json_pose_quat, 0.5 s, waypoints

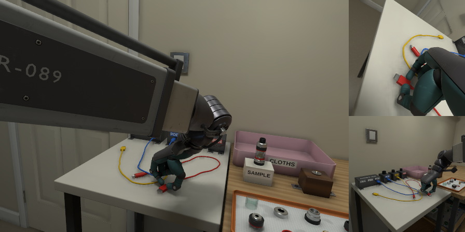R 499 -200 4, -3 -5 -100, 49 87 -6, 0, tips 17 34 105, 19 59 105, 7 33 70, -8 29 64, -17 30 57. Base. Camera 36 -300 302, 96 18 -22, 20 -98 6
{"arm": {"position": [0.499, -0.200, 0.004], "rotation": [0.010, -0.253, -0.967, 0.028], "gripper": 0.000, "thumb": [0.017, 0.034, 0.105], "index": [0.019, 0.059, 0.105], "middle": [0.007, 0.033, 0.070], "ring": [-0.008, 0.029, 0.064], "little": [-0.017, 0.030, 0.057]}, "base": [0.000, 0.000, 0.000]}

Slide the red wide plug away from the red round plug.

{"arm": {"position": [0.499, -0.202, 0.003], "rotation": [0.011, -0.252, -0.967, 0.029], "gripper": 0.001, "thumb": [0.017, 0.036, 0.104], "index": [0.019, 0.058, 0.103], "middle": [0.006, 0.033, 0.071], "little": [-0.016, 0.031, 0.058]}}
